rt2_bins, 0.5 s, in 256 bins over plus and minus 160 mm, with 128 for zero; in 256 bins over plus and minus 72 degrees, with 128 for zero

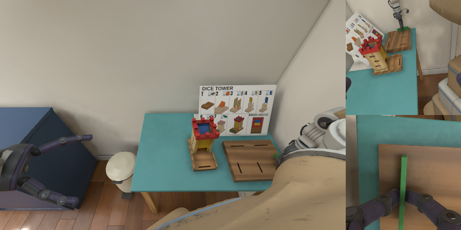R 70 -639 62, -2 -1 -100, 47 88 -1, 0, tips 0 -10 145, 0 7 146. L 321 82 367, -29 -86 -43, -89 41 -22, 126, tips 0 75 146, 0 -74 147. Base. Camera 85 -43 694, 60 -35 -72, -50 -86 0

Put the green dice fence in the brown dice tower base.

0 132 156 190 128 128 158 255 128 128 128 128 128 128 128 128 128 128 128 128 0 128 128 128 128 128 128 128 128 128
